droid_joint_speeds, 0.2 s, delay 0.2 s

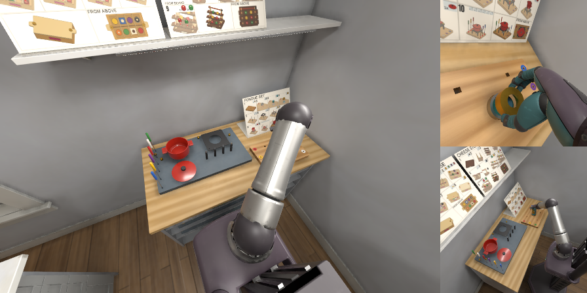R joints 49 58 -8 78 41 9 -37, 456 -522 91, 0 0 -100, 60 -80 0, 49, tips 15 15 124, 25 79 126, 6 79 125, -10 43 56, -22 42 51. Torso joints 810. Base. Camera 14 120 832, 60 -26 -76, -39 -92 0

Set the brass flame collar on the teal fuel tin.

[0.04, 0.04, 0.07, -0.01, 0.00, -0.05, -0.04, 0.64, 0.000, 0.000, 0.000, 0.000, 0.000, 0.000, 0.000, 0.000, 0.000, 0.000, 0.000, 0.000, 0.000, 0.000, 0.000, 0.000, 0.000, 0.000, 0.00]
